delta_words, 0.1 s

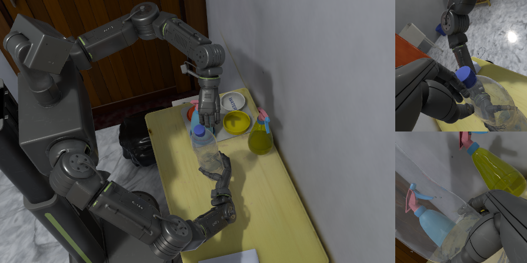R -56 1279 788, -61 -1 79, 79 -5 61, 74, tips 9 -9 103, 19 79 107, 5 78 107, -9 80 103, -23 82 89. L -62 1038 788, -2 100 -1, 9 1 100, 9, tips 13 -28 105, 18 -49 105, 4 -51 105, -11 -52 102, -23 -53 92. Base. Camera 2083, -7 81 58, 100 8 0

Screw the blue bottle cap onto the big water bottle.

R down 2 away 1 tipnear 1 tipleft 1 close 15t508517502i497489501m499491500r498493500l500501499 L down 1 tipaway 0 open 2t500500500i501496502m500500500r500501500l500500500 B500500500
